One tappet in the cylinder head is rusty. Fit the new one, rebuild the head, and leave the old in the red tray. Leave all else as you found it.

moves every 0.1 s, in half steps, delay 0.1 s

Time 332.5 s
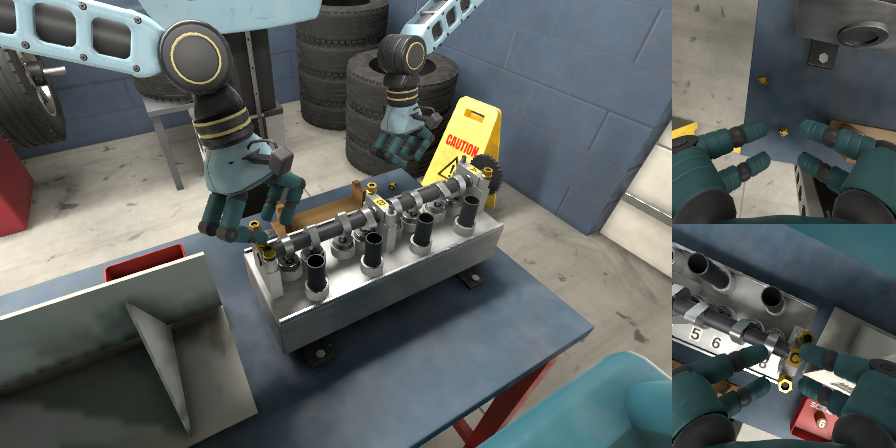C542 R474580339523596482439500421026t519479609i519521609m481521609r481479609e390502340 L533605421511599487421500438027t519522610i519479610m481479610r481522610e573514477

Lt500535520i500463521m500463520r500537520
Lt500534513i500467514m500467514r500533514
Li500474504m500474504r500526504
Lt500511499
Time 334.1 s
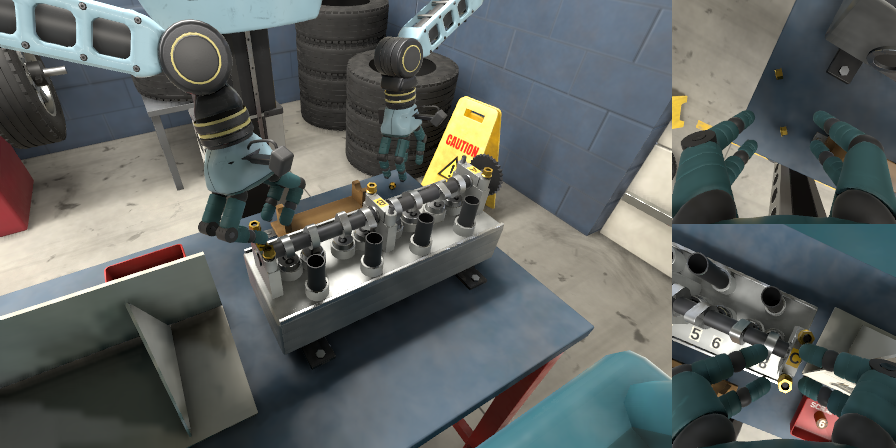C542 R474580339523596482439500421026t519479609i519521609m481521609r481479609e390502340 L533606423514598490444500417057t519536631i519463631m481463631r481536631e573516476

L498512506500474500500t500488500i500512500m500512500r500488500e503504485
L499514504500480500500t500487500i500512500m500512500r500488500
L499514504500484500500t500498499i500503499m500503499r500497499
L499514504500488500500t500494498i500508498m500508498r500492498
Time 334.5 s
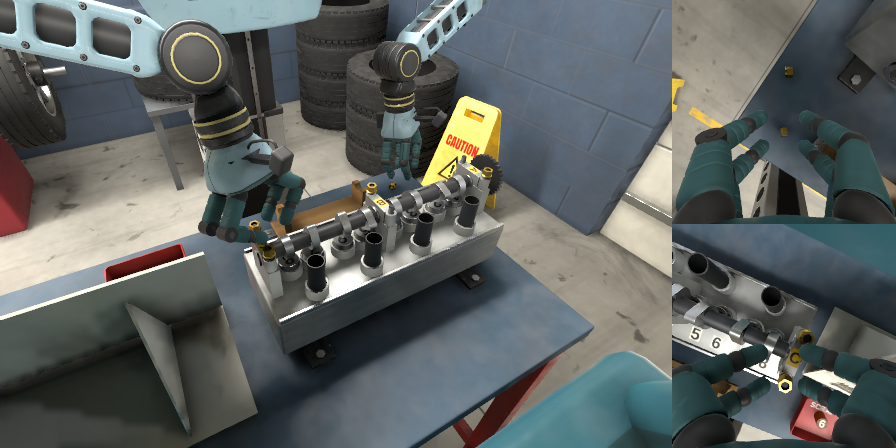C542 R474580339523596482439500421026t519479609i519521609m481521609r481479609e390502340 L533608424515598492457500410028t519522632i519477631m481477631r481523631e573517474

L498514503500492500500t500496500i500505500m500505500r500495500
L499514502t500495499i500505499m500505499r500495499
L499514502500498500500t500494499i500508498m500508498r500493498
L499514502t500501500i500499500m500499500r500501500
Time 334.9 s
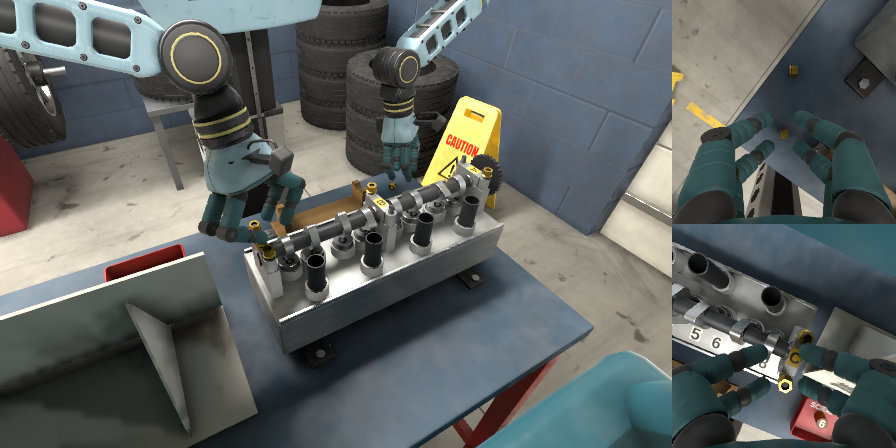C542 R474580339523596482439500421026t519479609i519521609m481521609r481479609e390502340 L533611424516599493461500408019t519518630i519482630m481482630r481518630e573518473

L499514502t500498500i500503500m500503500r500497500
L497512501t500502501i500498501m500498501r500502501
L499512502t500497499i500504499m500504499r500497499
L499512502t500501501i500498501m500498501r500502501
